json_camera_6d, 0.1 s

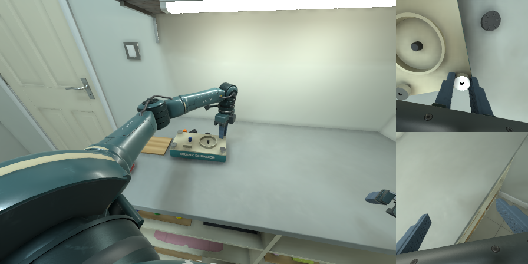R 421 175 254, 57 35 75, 59 46 -66, 110. L 121 12 649, 1 83 55, 56 -46 69, 25. Base. Head 39 34. Camera 440, 0 -83 -56
{"right": {"position": [0.421, 0.175, 0.254], "rotation": [0.573, -0.818, -0.055, 0.591, 0.459, -0.663], "gripper": 0.110}, "left": {"position": [0.121, 0.012, 0.649], "rotation": [-0.828, -0.305, 0.469, 0.560, -0.462, 0.688], "gripper": 0.025}, "base": [0.000, 0.000, 0.000], "head": [0.673, 0.589]}

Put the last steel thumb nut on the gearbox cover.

{"right": {"position": [0.421, 0.175, 0.254], "rotation": [0.573, -0.818, -0.055, 0.591, 0.459, -0.663], "gripper": 0.110}, "left": {"position": [0.122, 0.013, 0.650], "rotation": [-0.421, -0.504, 0.754, 0.907, -0.240, 0.346], "gripper": 0.000}, "base": [0.000, 0.000, 0.000], "head": [0.671, 0.588]}
